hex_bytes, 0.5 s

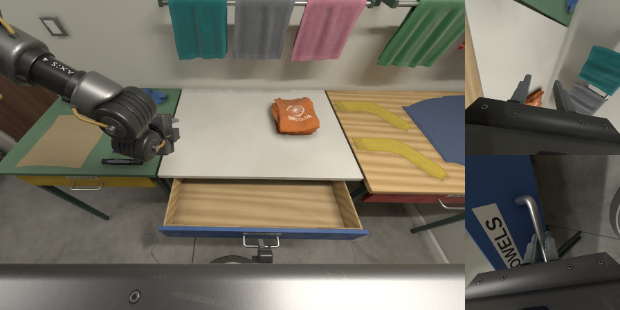R 116 821 135, 0 65 76, -1 76 -65, 12. L -188 438 416, 10 62 78, 0 -78 62, 44. Base. Head 0 54. Camera 1556, 0 81 58, 100 0 0

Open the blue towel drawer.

7FB8AA73E800800800FFF80080080080080080098B800800800800800
